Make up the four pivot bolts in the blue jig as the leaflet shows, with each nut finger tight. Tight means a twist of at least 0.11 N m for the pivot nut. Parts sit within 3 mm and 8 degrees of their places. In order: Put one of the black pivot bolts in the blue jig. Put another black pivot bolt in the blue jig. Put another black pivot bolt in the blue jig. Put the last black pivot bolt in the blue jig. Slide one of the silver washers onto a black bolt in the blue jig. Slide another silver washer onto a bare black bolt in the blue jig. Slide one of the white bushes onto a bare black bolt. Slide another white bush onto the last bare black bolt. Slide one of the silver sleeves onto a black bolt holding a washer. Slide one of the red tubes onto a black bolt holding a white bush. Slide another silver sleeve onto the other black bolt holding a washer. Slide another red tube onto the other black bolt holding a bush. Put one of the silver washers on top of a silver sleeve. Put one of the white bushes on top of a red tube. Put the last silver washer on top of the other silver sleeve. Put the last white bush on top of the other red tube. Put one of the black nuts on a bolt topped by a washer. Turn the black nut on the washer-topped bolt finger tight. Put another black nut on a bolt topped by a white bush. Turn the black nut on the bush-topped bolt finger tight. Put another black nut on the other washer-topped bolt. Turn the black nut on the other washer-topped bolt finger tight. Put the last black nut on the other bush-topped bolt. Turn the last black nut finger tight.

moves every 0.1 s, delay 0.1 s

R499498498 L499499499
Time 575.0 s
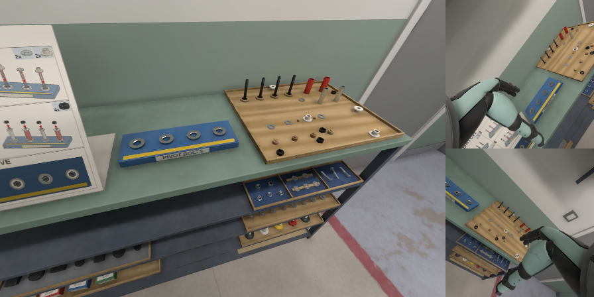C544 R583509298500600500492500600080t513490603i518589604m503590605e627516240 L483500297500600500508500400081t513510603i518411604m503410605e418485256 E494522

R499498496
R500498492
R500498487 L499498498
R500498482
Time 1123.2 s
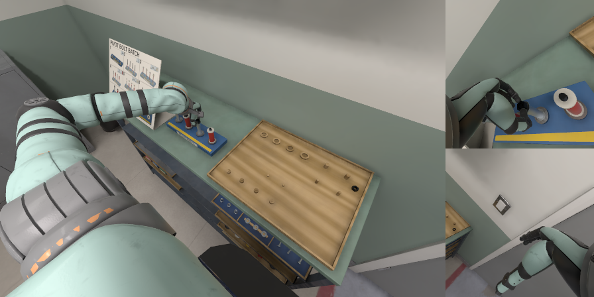C551 R627518247500600500565500576080t513490603i518589604m503590605e611518169 L469623390500600499478499403006t515475591i515448592m505464563e403561328 E540547

Lt500497498i500503498m500500497
Lt501493497i501504497
L499498499500505500500m500500497
L500499498500523500500t501493498i501506498m500500497
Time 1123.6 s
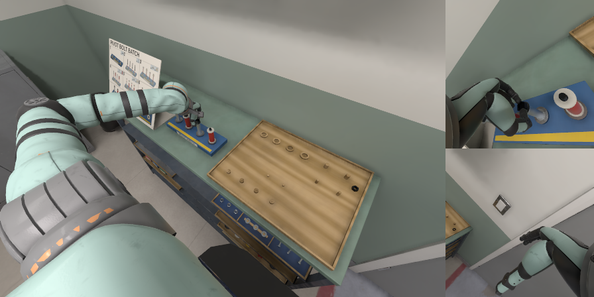C551 R627518247500600500565500576080t513490603i518589604m503590605e611518169 L469623390499600499477499403006t515475590i515449591m506464560e403560328 E540547

L500499498500541500500
L499498499500546499500t500494498m500500497e498489499
L499498501500545499500
L500499501501547500500
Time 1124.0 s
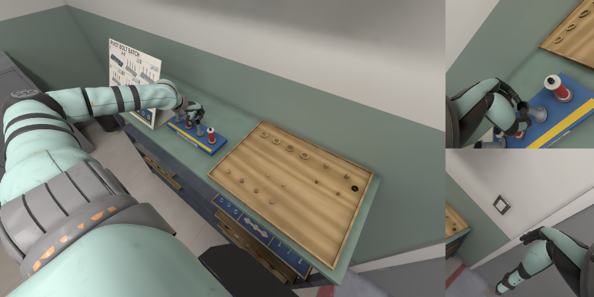C551 R627518247500600500565500576080t513490603i518589604m503590605e611518170 L469623390498600499427498432006t515474590i515449591m506463557e402557328 E540547

L501499500501551499500m500500498
L501498499500554499500
L501498498499555499500
L501499498499555500500m500499498
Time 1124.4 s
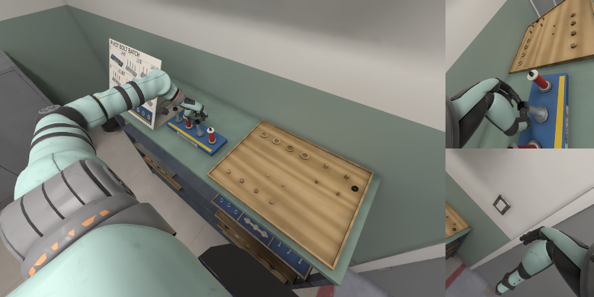C551 R627518247500600500565500576080t513490603i518589604m503590605e611518169 L470623390499600501400499504005t515474590i515449591m506463555e412570333 E540547

L501499498500555500500
L500498498500542500500
L500498498500519501500
L499498498500505502500
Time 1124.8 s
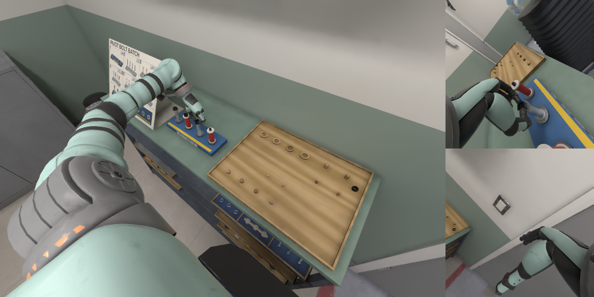C551 R627519247500600500565500576080t513490603i518589604m503590605e611518169 L470623389502600500425501567006t515474590i515449591m506462553e426572341 E540547

hold
hold
Lt500497499i501503499
Lt500500499i500501500
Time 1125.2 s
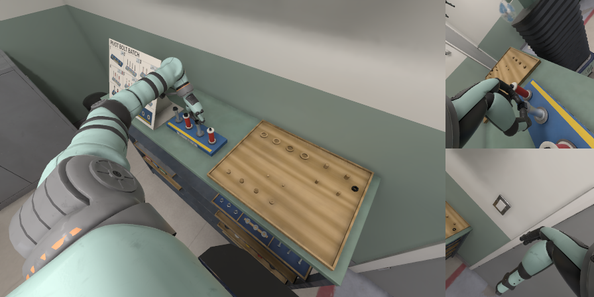C551 R627518247500600500565500576080t513490603i518589604m503590605e611518169 L470623389500600500427500568006t515474590i515449591m506462553e427572341 E540547

Lt500501500i500499500
Lt500502500i500498500
Lt500503501i500497500
Lt500504501i500497500
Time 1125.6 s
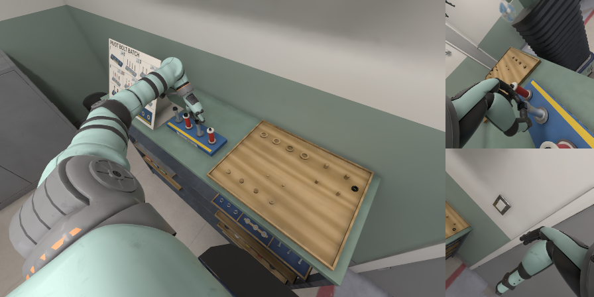C551 R627519247500600500565500576080t513490603i518589604m503590605e611518169 L470623389500600500427500568009t515476590i515447592m506462553e427572341 E540547

Lt499502500i499497500
Li499497500m500501504
L500498499500487500500m500501506
L500499500500465500500m500501506
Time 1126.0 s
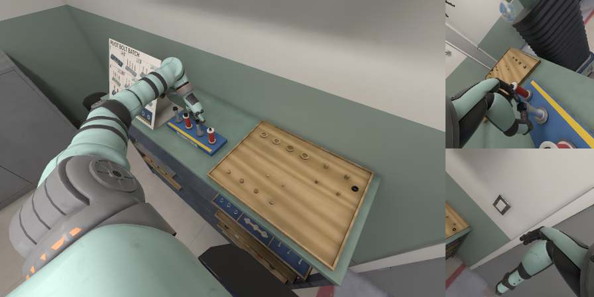C551 R627518247500600500565500576080t513490603i518589604m503590605e611518169 L470623389500600500425500566013t514479591i514444592m506463555e425572340 E540547

L498499500501451500500m500500505
L497498499501446500500m500500504
L498498499500445499500
L499498500501445499500
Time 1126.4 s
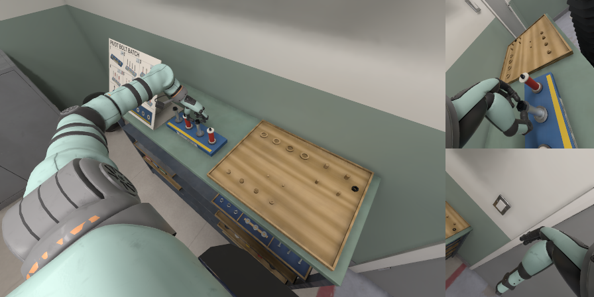C551 R627518247500600500565500576080t513490603i518589604m503590605e611518169 L470623390498600500400498497013t514479591i514443592m506464561e407567330 E540547

L500498500501449500500
L501498499501454499500
L501499498500457499500e497479499
L500499497500456499500e499508498
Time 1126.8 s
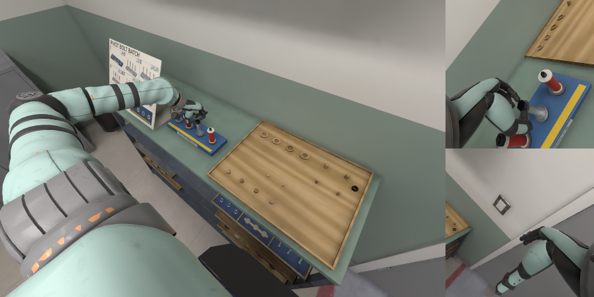C551 R627518247500600500565500576080t513490603i518589604m503590605e611518170 L469623390498600499429498429013t514479591i514443592m506464562e402554328 E540547

L499498499501452500500
L498496500502466500500
L499498500502487500500
hold
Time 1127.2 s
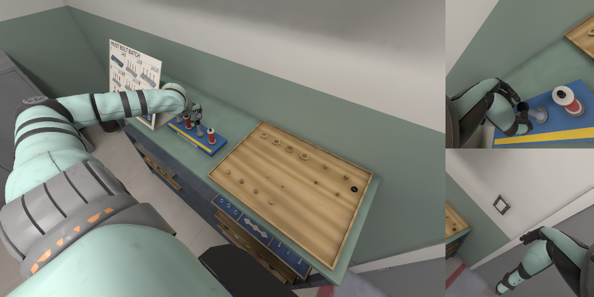C551 R627519248500600500565500576080t513490603i518589604m503590605e611518169 L470623390500600499477499403013t514479591i514443592m506464562e404560328 E540547

hold
L500498499t500498500i500502500
Lt501495500i501505500
Li501505500
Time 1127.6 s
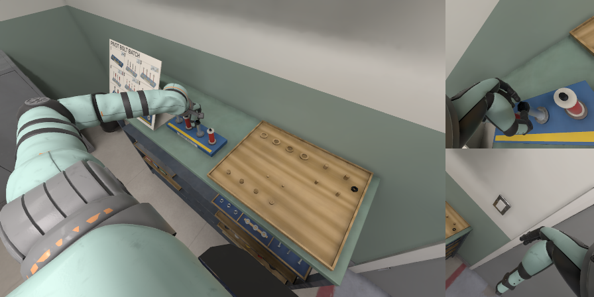C551 R627519248500600500565500576080t513490603i518589604m503590605e611518169 L469623390499600499478499403010t514477591i514445592m506464562e404560328 E540547

Li501505500
Lt500499500i500505500
Lt500501499i500502499
Lt500498498i501504497m500500498
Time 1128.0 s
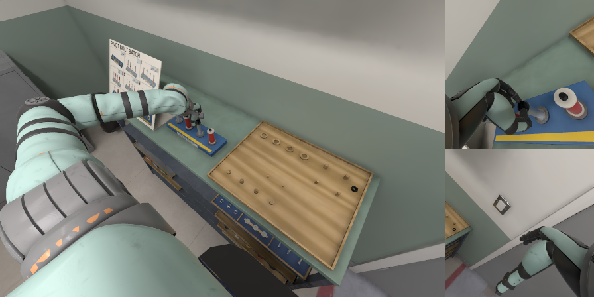C551 R627519248500600500565500576080t513490603i518589604m503590605e611518169 L469623390499600499478499403007t515476591i515449592m506464562e404560328 E540547

Lt500494497i501505496m500500497
L500498499500501500500
L500499498500517500500t501493498i501506498m500500497
L500499498499537500500m500500497
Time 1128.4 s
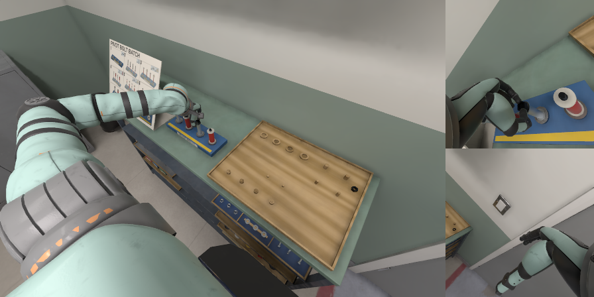C551 R627519248500600500565500576080t513490603i518589604m503590605e611518169 L470624390499600499467499406006t514475590i515449591m506464559e403559328 E540547

L499499499499545500500
L499498501501545499500m500500497e500502500
L500498501501544499500e502530499
L500499500500548499500
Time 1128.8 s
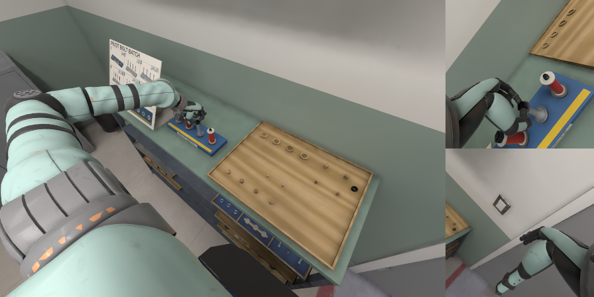C551 R627519247500600500565500576080t513490603i518589604m503590605e611518170 L470623390498600500415498448006t515475590i515449592m506464555e403560328 E540547

L501499499500553499500m500499498
L501498498500555499500
L501499498499555499500
L501499498499555500500
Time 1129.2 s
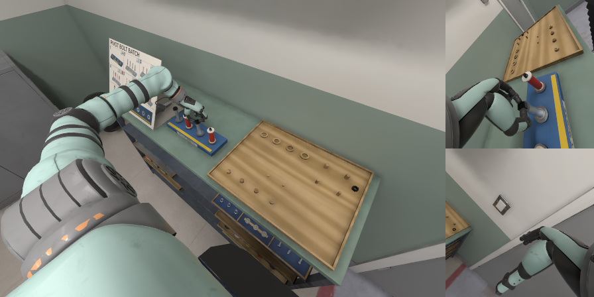C551 R627518247500600500565500576080t513490603i518589604m503590605e611518169 L470623390500600500404500527006t515475590i515449592m506463554e415572335 E540547

L501498498500549501500
L500498498501529501500
hold
hold
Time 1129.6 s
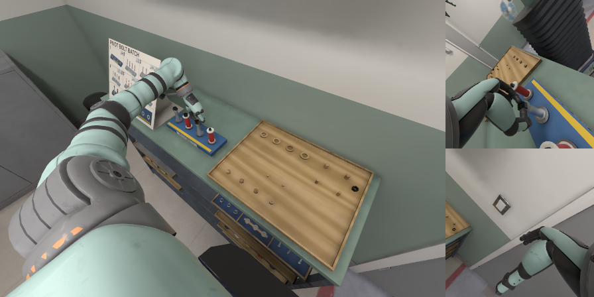C551 R627519247500600500565500576080t513490603i518589604m503590605e611518169 L470623389501600501426500568006t515475591i515449592m506463553e426573341 E540547

hold
hold
Lt500494497m500500499
Lt500497499i500503499
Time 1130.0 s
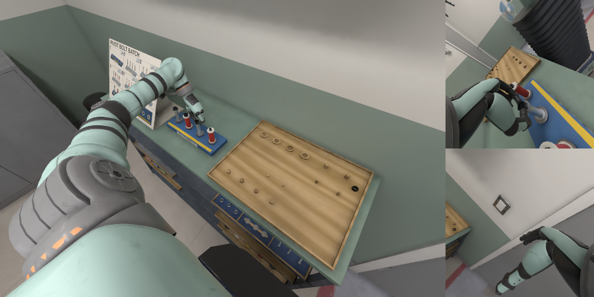C551 R627518247500600500565500576080t513490603i518589604m503590605e611518169 L470623390500600501426500568006t515475591i515449592m506463553e427573341 E540547

Lt500501500i500500501m500500501
Li500499500m500500501
Lt500502500i500498500
Lt500503500i500497499
Lt500504501i500496500
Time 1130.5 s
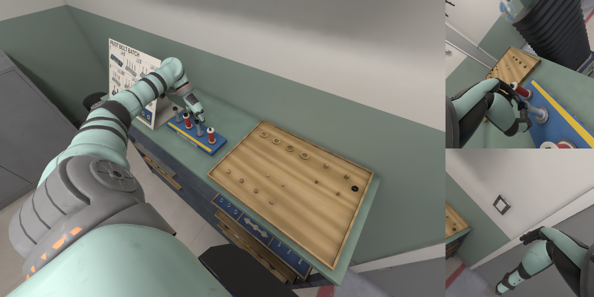C551 R627518247500600500565500576080t513490603i518589604m503590605e611518169 L470623390500600501426500568009t515476591i515447592m506463554e427573341 E540547

Lt500502500
L500498499i500497500m500501503
L500498499500486500500i499498500m500501506
L500499499499463500500m500501506
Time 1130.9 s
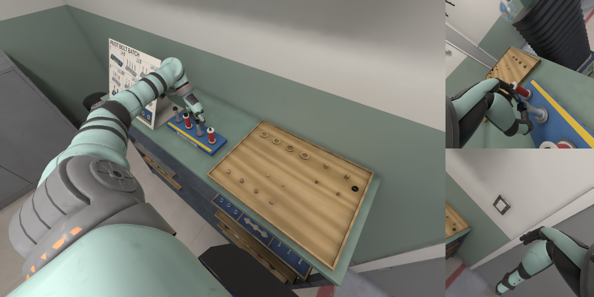C551 R627518247500600500565500576080t513490603i518589604m503590605e611518169 L470623390500600501424500565013t515479591i515444592m506463555e424573340 E540547

L498498500500450500500t499499500m500500505
L498497500501446500500
L499498500501446499500m500500502
L499498500501446499500
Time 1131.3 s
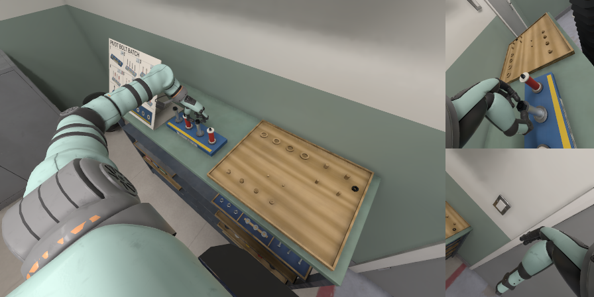C551 R627518247500600500565500576080t513490603i518589604m503590605e611518169 L470623390498600500400498495013t514478591i514443592m506464561e407568330 E540547

L500498500501448499500
L501498498500453499500
L501498497500456499500e497488498
L500498498501454499500
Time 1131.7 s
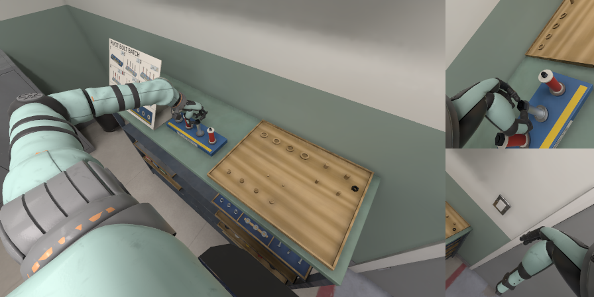C551 R627519247500600500565500576080t513490603i518589604m503590605e611518169 L470623390498600498431497428012t514478591i514443592m506464562e402556328 E540547

L499498499501453499500
L499497500502470500500
L500497500502490500500
hold
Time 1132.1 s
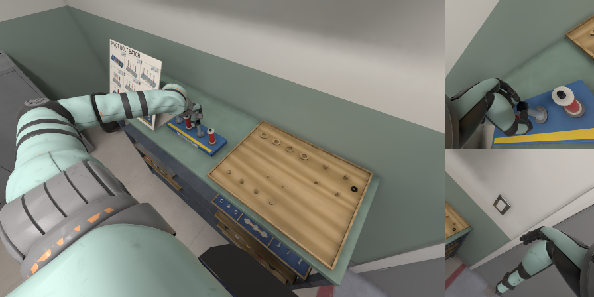C551 R627519248500600500565500576080t513490603i518589604m503590605e611518169 L470624390500600499478499403012t514478591i514443592m506464562e404561328 E540547

hold
Lt501498500i501503500
Lt501495500i501505500
Li501505500
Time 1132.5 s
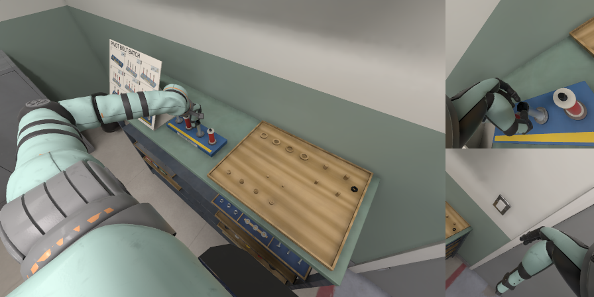C551 R627519248500600500565500576080t513490603i518589604m503590605e611518169 L470624390500600500478500403010t514477591i515445592m506464562e403561328 E540547

Li500505500
Lt500502500i500501500
Lt499500498i500503498
Lt500497497i501505497m500500498
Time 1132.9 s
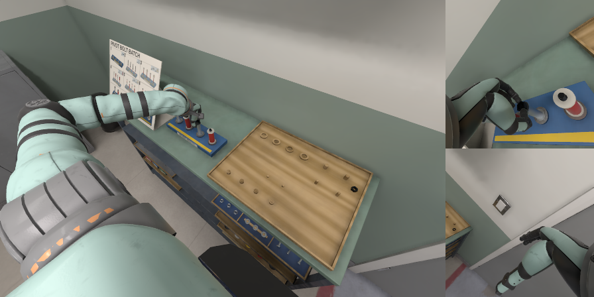C551 R627519248500600500565500576080t513490603i518589604m503590605e611518169 L470624390500600500478500403007t515476591i515448592m506464562e403561328 E540547

Lt500494497i501506497m500500497
L500498499500503500500
L500498499499521500500t501493498i501506498m500500497e496495497
L500499499499540501500m500500497
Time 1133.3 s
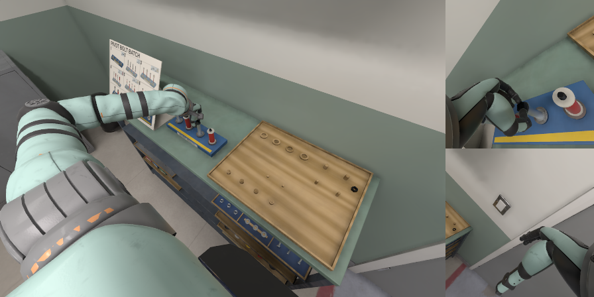C551 R627519248500600500565500576080t513490603i518589604m503590605e611518169 L470624390500600499464498407006t514475590i515449591m506464559e403560327 E540547

L500499499500546500500
L499498500501546499500i501507497m500500497
L499498501501547499500
L500498500500551499500
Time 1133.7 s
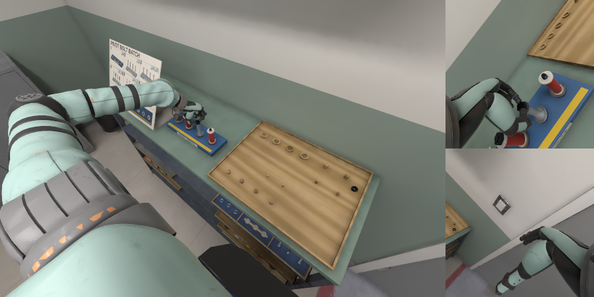C551 R627519248500600500565500576080t513490603i518589604m503590605e611518169 L470624390498600500412498452005t515475590i515449591m506464555e403561328 E540547

L501499499500554499500m500499498
L502499498500555499500
L501499497499555500500
L501498498499555500500
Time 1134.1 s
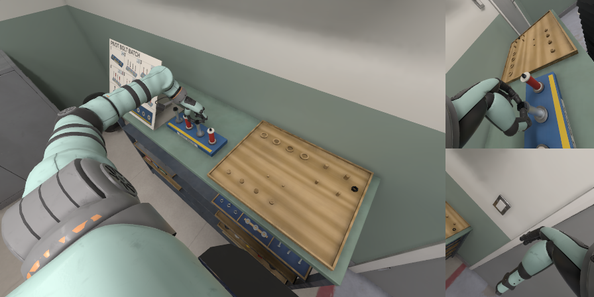C551 R627519248500600500565500576080t513490603i518589604m503590605e611518169 L470624390500600500406500533006t515475590i515449591m506463553e417572336 E540547

L501498499500544500500
L500498499501523501500
hold
hold
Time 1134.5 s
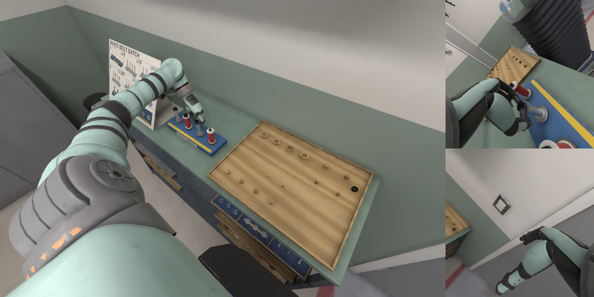C551 R627519247500600500565500576080t513490603i518589604m503590605e611518169 L470624390500600501427499568006t515475590i515449591m506463553e427573341 E540547

hold
Lt500496498i501504498
Lt500499500i500501500
Lt500501500i500499500
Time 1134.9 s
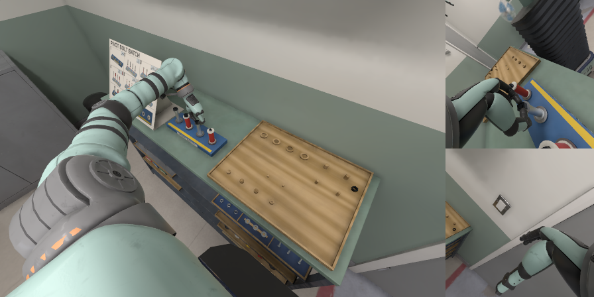C551 R627519247500600500565500576080t513490603i518589604m503590605e611518169 L470623390500600501427499568006t515475591i515449592m506463553e427573341 E540547

Lt500502500i500498500
Lt500503500i500498499
Lt500503501i500498500
Lt500503500i500497500
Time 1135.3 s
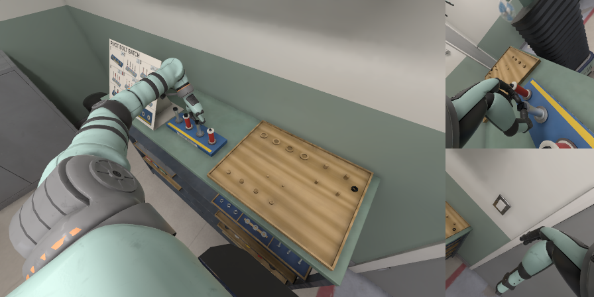C551 R627519247500600500565500576080t513490603i518589604m503590605e611518169 L470623390500600501427499568010t515478591i515447591m506463553e427573341 E540547

Lt500501500
hold
Li500498500m500501504
L500498499500491500500i499499500m500500505
L500499499500470500500i499499500m500500505
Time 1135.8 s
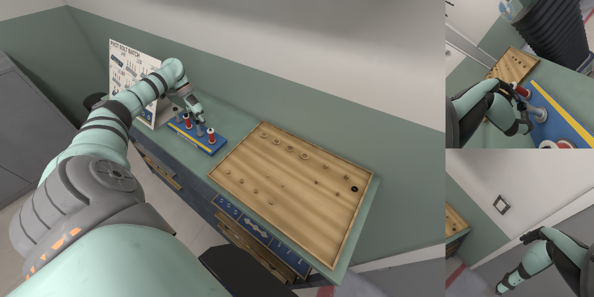C551 R627519247500600500565500576080t513490603i518589604m503590605e611518169 L470623390500600501425499566013t515479591i515444592m506463555e426573341 E540547

L499499499500453500500t499499500m500500505
L498498499500447499500m500500504
L499497499500445499500
L499498500500445499500
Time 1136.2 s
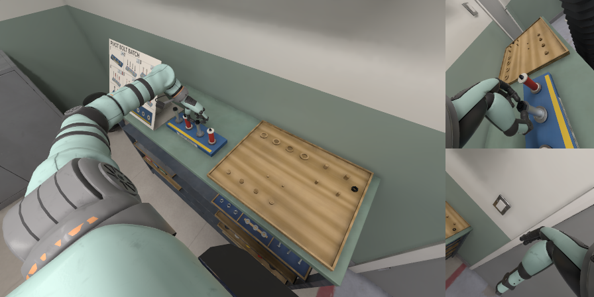C551 R627519247500600500565500576080t513490603i518589604m503590605e611518169 L470624390498600500400498502012t514478591i514443592m506463561e408568331 E540547

L499499500501447499500
L500498499501452499500
L501498497500456499500e496477499
L501499497500455500500e498504498
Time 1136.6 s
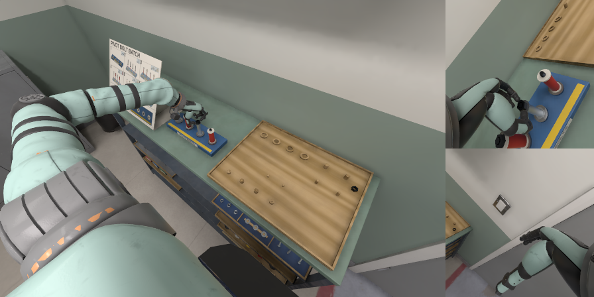C551 R627519248500600500565500576080t513490603i518589604m503590605e611518170 L470624390498600499427498431012t514478591i514443592m506463562e402555328 E540547

L500498499501451500500
L499496501502464499500m499500501
L499497500502485500500
hold
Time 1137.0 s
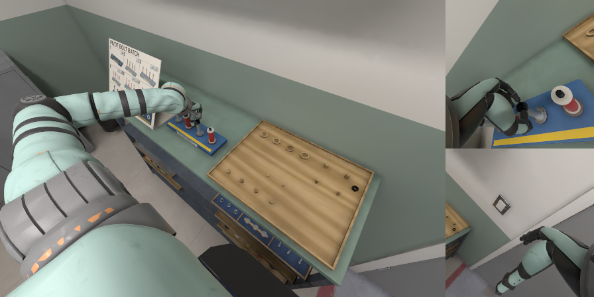C551 R627518247500600500565500576080t513490603i518589604m503590605e611518169 L470623390500600499477499403012t514478591i514443592m505463562e403560328 E540547

hold
Lt500499500i500501500
Lt501495500i501505500
hold
Li501505500
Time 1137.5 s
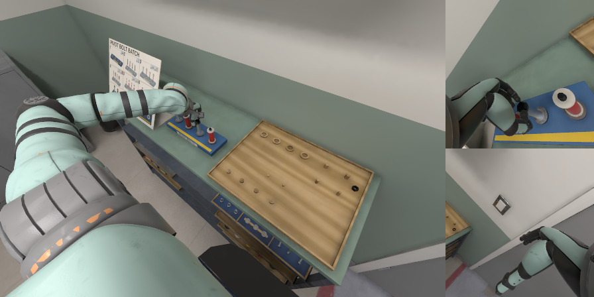C551 R627518247500600500565500576080t513490603i518589604m503590605e611518169 L470623390500600499478499402009t514476591i515445592m505463562e403560328 E540547

Lt500501500i500505500
Lt500501499i500502499
Lt500497497i500504497m501500498
Lt500493496i501505496m501500497
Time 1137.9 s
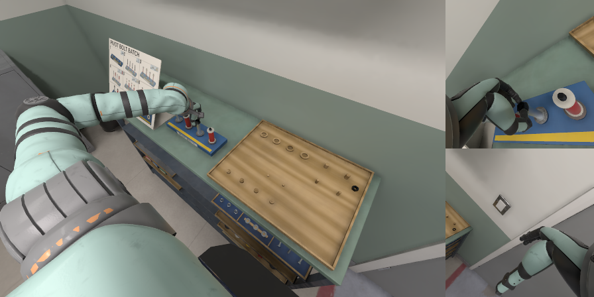C551 R627518247500600500565500576080t513490603i518589604m503590605e611518169 L470623390499600499478499402007t515476591i515448592m505463562e403560328 E540547

Li501505497
L500499499500515500500t501493498i501506498m500500497
L500499498499536500500m500500497
L499499498499545500500e497486498
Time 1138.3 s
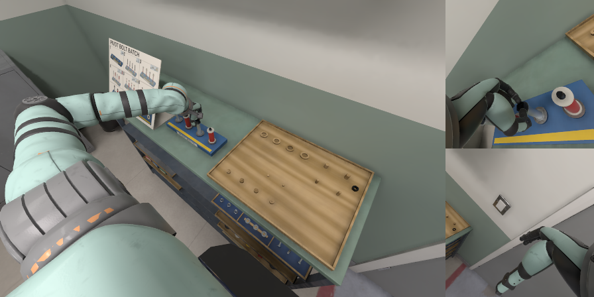C551 R627518247500600500565500576080t513490603i518589604m503590605e611518169 L470623390499600499461498408006t515475590i515449591m506463559e402556328 E540547

L499499501500545499500m500500497
L499499502501544499500e503525500
L500499500500548499500
L501498498500553499500t500494497m500500498
